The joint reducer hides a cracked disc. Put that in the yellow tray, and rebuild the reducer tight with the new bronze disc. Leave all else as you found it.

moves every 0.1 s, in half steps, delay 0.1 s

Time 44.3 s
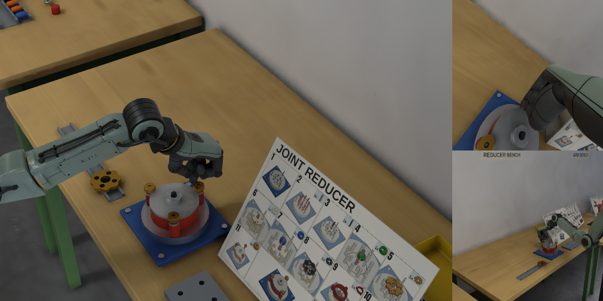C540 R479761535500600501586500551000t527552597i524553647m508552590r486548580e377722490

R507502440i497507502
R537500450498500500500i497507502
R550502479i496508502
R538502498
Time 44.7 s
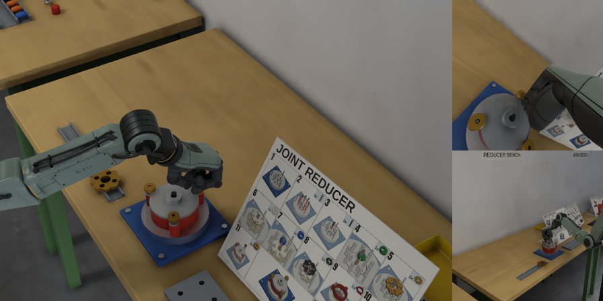C540 R482761526501600500585499552000t527552597i523558649m508552590r486548580e375723487

Ri499499500
R496498502i501496499
hold
R500500496
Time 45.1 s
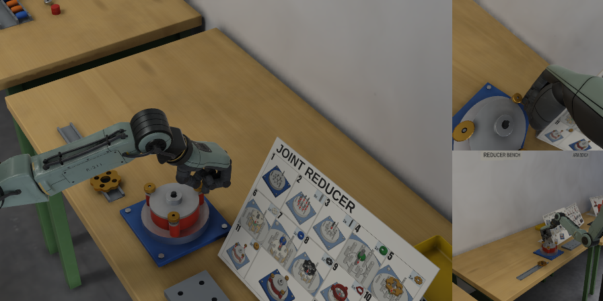C540 R484761527500600500585500552000t527553596i523560650m508552590r486548580e379721488

R504502498i500498499
R508504512i500499500
R516504534
R507502546i500501500
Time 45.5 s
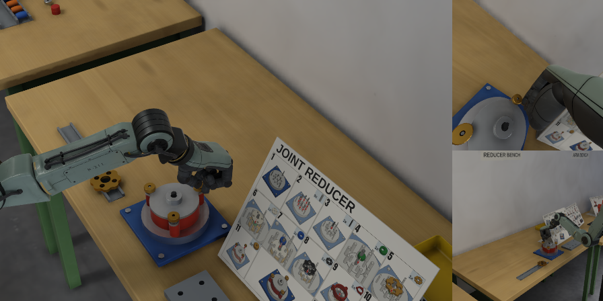C540 R486762528500600500585500552000t527553596i523558649m508552590r486548580e380721488

R479500544i500498499
R460500523i500499500
R450500493i500498500
R464500467i500498499
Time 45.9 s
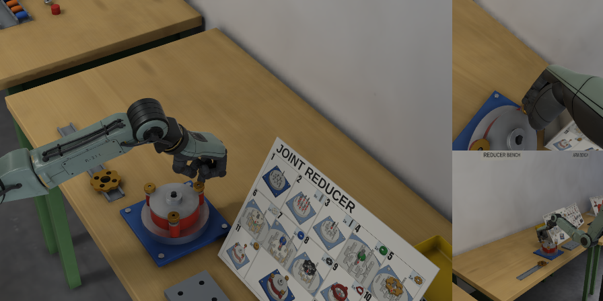C540 R481762536500600499585500552000t527553596i523561650m508552590r486548580e378721491

R491500448
R521502444
R551502449i500494498
R563502459i500495498
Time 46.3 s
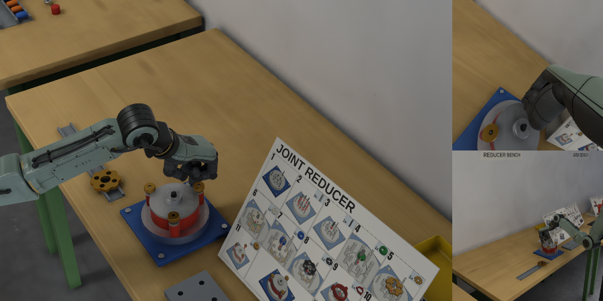C540 R477762533500600502584499555000t527553596i524561650m508552590r486548580e374723489

R565498477i499498499
R550496491496506496500
R526494501i499504502
R504492498i498507503
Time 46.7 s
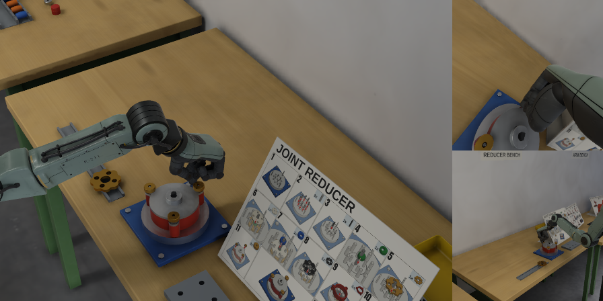C540 R481763535498600500585501553000t527550597i525546645m508552590r486548580e379721491

R484492484
R480494466i497510504
R495496448i497509503
R523500442498500500500i498505501
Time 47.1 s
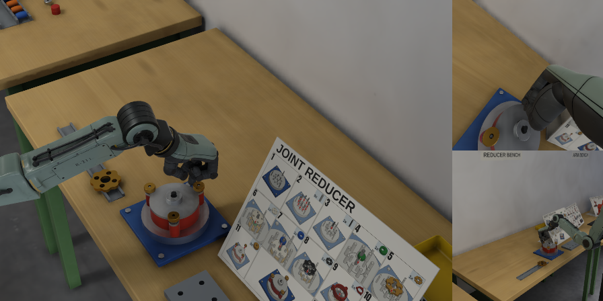C540 R477762534500600501585499553000t527552597i523560650m508552590r486548580e374723489

R553502447i498500500
R567502461i498499500
R568498479
R552496491i497509503
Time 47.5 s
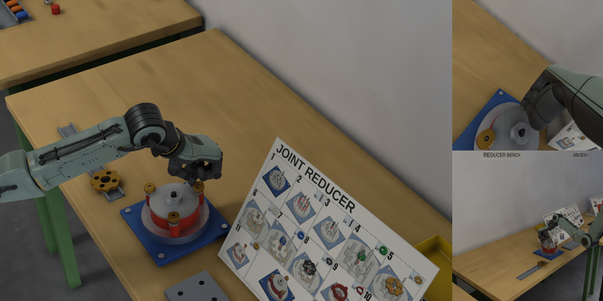C540 R480763535498600501584501555000t527552597i525547645m508552590r486548580e378721489

R522490498i496514506
R496488494i495519508
R480490484i494519508
R480494468i494519507
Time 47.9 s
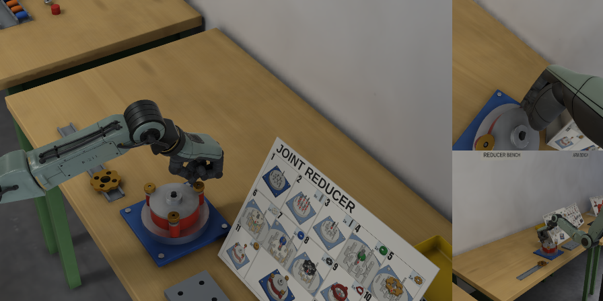C540 R480762535500600500585500552000t527552597i525549645m508552590r486548580e377722491

R497498450i495514504
R525500444i495511502
R557500449i496507501
R571500461i496507501
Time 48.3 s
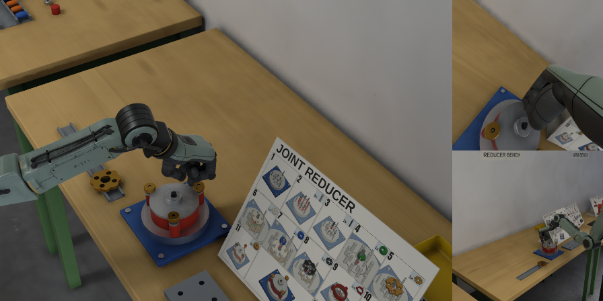C540 R477762533499600502583500555000t527553596i523559650m508552590r486548580e374723488

R570498479496508496500i495512503
R554496491
R528492501
R502490496i493523508
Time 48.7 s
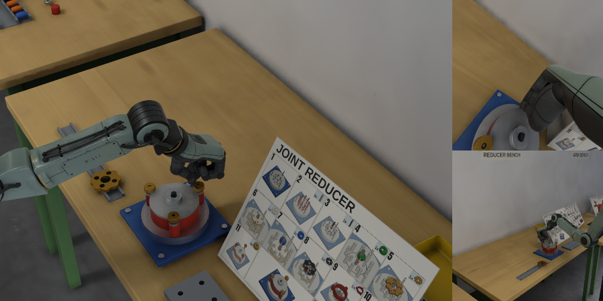C540 R481763536498600500585502553000t527551597i526543643m508552590r486548580e379720491

R482490484i493525509
R482494468i492525507
R501498450i493519505
R529502446498500500500i494515503
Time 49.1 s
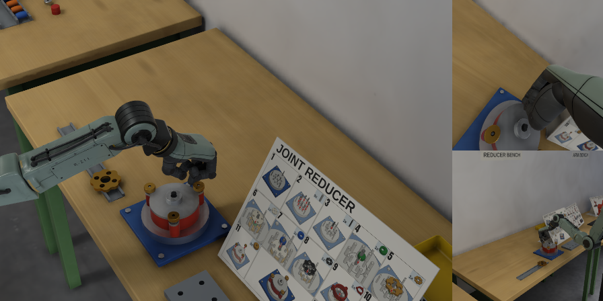C540 R476761534500600501585500553000t527553596i522563650m508552590r486548580e374723489

R559502449i494513502
R573502463
R572500479i494514502
R556496491496508494500i493519504
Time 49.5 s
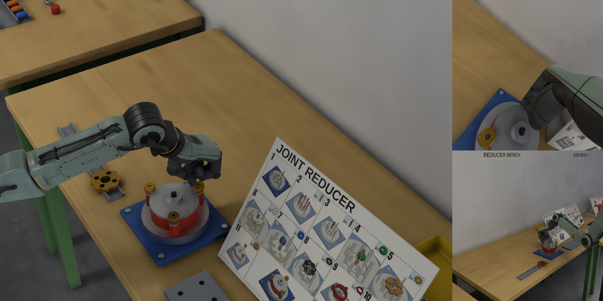C540 R480762535497600501583502555000t527552597i525549646m508552590r486548580e378721489

R528492501
R504490498i492527508
R486492486i492528508
R486494470i492527506
